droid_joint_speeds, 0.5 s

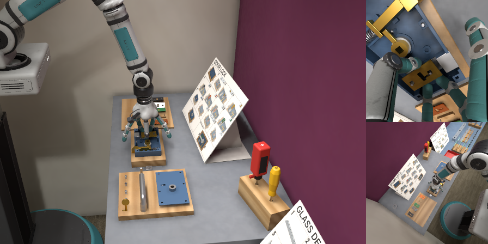R joints 5 49 111 8 18 -100, 533 -27 873, 3 4 -100, 3 100 4, 35, tips 0 -28 147, 89 -29 145, 13 19 146, -13 21 145, -89 -29 145. Torso joints 826. Base. Camera 452 -1350 1713, 15 85 -51, 99 -16 2

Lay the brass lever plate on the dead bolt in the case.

[0.00, -0.08, 0.04, -0.02, 0.04, 0.02, 0.75, 0.000, -0.003, -0.001, 0.000, 0.000, 0.000, 0.004, 0.005, -0.001, -0.002, 0.002, 0.002, 0.000, 0.000, 0.000, 0.000, 0.000, 0.000, 0.000]
